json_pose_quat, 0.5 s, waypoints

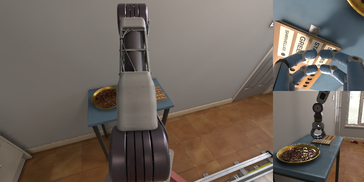R 429 -574 44, -9 -18 -98, 89 -45 0, 4, tips 18 -9 131, 18 10 130, -18 10 131, -18 -10 131. Head -69 42. Camera 173 112 706, 27 -70 -66, -93 -36 0
{"arm": {"position": [0.429, -0.574, 0.044], "rotation": [0.055, 0.847, 0.522, -0.087], "gripper": 0.004, "thumb": [0.018, -0.009, 0.131], "index": [0.018, 0.010, 0.130], "middle": [-0.018, 0.010, 0.131], "ring": [-0.018, -0.010, 0.131]}, "head": [-1.198, 0.727]}

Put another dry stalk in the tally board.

{"arm": {"position": [0.592, -0.468, 0.041], "rotation": [0.076, 0.691, 0.716, -0.068], "index": [0.018, 0.010, 0.131], "middle": [-0.018, 0.009, 0.132], "ring": [-0.018, -0.009, 0.131]}}
